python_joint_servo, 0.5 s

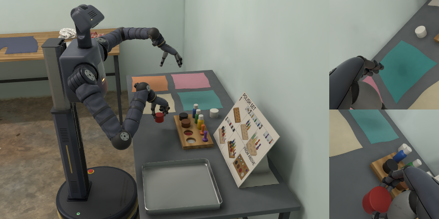R joints 39 33 -55 129 33 -86 38, 423 -49 98, 0 0 -100, 83 55 0, 43, tips 15 17 124, 24 76 126, 6 75 125, -10 42 56, -22 42 51. L joints 73 76 -61 124 69 -75 43, 489 310 242, 0 0 -100, -100 8 0, 96, tips 15 12 123, 21 -106 124, 4 -106 125, -13 -107 122, -28 -104 102. Torso joints 668. Base. Camera 473 -1658 1070, -1 86 -50, 100 1 -1
right.servo_j([0.677, 0.581, -0.966, 2.259, 0.576, -1.496, 0.655])
right.gripper.move(0.043)
right.move_thumb(0.015, 0.017, 0.124)
right.move_index(0.024, 0.076, 0.126)
right.move_middle(0.006, 0.075, 0.125)
right.move_ring(-0.010, 0.042, 0.056)
right.move_little(-0.022, 0.042, 0.051)
left.servo_j([1.278, 1.328, -1.073, 2.159, 1.200, -1.306, 0.747])
left.gripper.move(0.096)
left.move_thumb(0.015, 0.012, 0.123)
left.move_index(0.021, -0.106, 0.124)
left.move_middle(0.004, -0.106, 0.125)
left.move_ring(-0.013, -0.107, 0.122)
left.move_little(-0.028, -0.104, 0.102)
torso.move(0.668)
base.move(0.000, 0.000, 0.000)

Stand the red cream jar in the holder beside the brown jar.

right.servo_j([0.718, 0.595, -0.886, 2.060, 0.539, -1.484, 0.732])
right.gripper.move(0.029)
right.move_thumb(0.017, 0.036, 0.120)
right.move_index(0.023, 0.065, 0.124)
right.move_middle(0.006, 0.066, 0.123)
right.move_ring(-0.011, 0.042, 0.057)
left.servo_j([1.276, 1.328, -1.074, 2.159, 1.198, -1.304, 0.748])
torso.move(0.669)
